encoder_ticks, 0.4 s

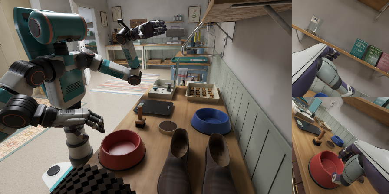R joints -11 51 34 134 87 -66 -17, 402 -285 982, 30 27 -92, 71 57 40, 46, tips 15 17 122, 21 77 123, 4 78 123, -12 80 120, -28 83 106. L joints 60 26 -16 134 22 -79 93, 530 95 1308, 63 -76 -16, -74 -53 -41, 93, tips 15 10 122, 21 -103 119, 4 -105 123, -13 -106 119, -28 -102 98. Torso joints 358. Camera 728 -652 1306, -29 87 -40, 95 30 -4
1921,2626,2431,3568,3040,1300,1852,46,15,17,122,21,77,123,4,78,123,-12,80,120,-28,83,106,2735,2340,1869,3572,2302,1147,3111,93,15,10,122,21,-103,119,4,-105,123,-13,-106,119,-28,-102,98,358

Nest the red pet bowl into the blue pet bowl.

1922,2632,2420,3570,3029,1300,1849,48,15,16,122,21,79,123,4,79,123,-12,80,120,-27,80,107,2734,2341,1872,3574,2302,1146,3111,93,15,10,122,21,-103,119,4,-105,123,-13,-106,119,-28,-101,98,358
